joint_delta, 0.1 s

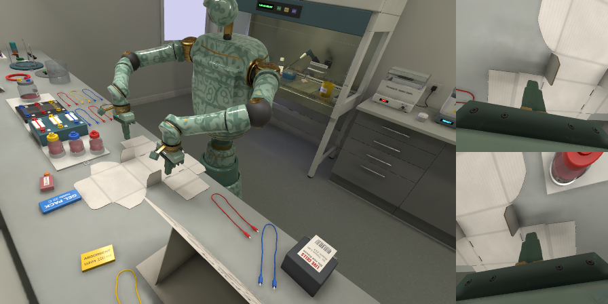R joints 78 36 -88 93 105 -89 82, 495 -152 93, 1 13 -99, 1 -99 -13, 0. L joints 91 37 -107 93 110 -75 77, 496 165 92, 0 -14 -99, 1 -99 14, 0. Torso joints 351. Base. Camera 934 787 705, -66 -51 -55, -68 72 13

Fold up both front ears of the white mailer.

R520544452616483448608500 L534533448620452458618500 B500500500
